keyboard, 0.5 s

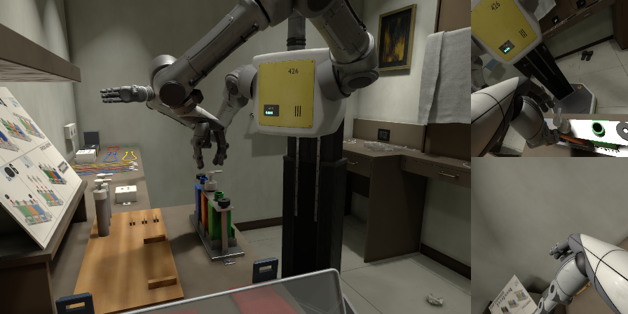R -445 -15 1213, -1 4 -100, -100 9 1, 104, tips 9 -10 133, 25 112 135, 7 113 135, -11 113 131. L -66 163 761, 0 100 -1, -63 -1 -77, 43, tips 14 -21 134, 25 -81 135, 7 -81 135, -11 -43 71. Base. Camera 361, 0 20 98, 100 1 0

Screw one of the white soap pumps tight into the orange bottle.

L> a1 q56
